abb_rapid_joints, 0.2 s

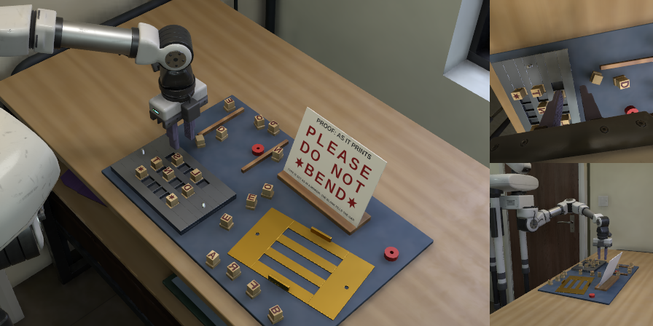R joints -63 106 100 111 78 75 -127, 698 68 65, -1 0 -100, 99 -15 -1, 30. Torso joints 599. Base. Camera -46 -636 1036, 56 41 -72, 59 -81 0
MoveAbsJ [-62.7,106.4,100.2,111.2,77.7,75.2,-126.9], vmax, fine, tool0;
g_MoveTo 29.8;
Set_torso [598.9];
Set_base [0.0,0.0,0.0];

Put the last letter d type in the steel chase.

MoveAbsJ [-52.4,104.4,101.8,97.3,76.6,77.0,-126.2], vmax, fine, tool0;
Set_base [0.1,0.0,0.0];
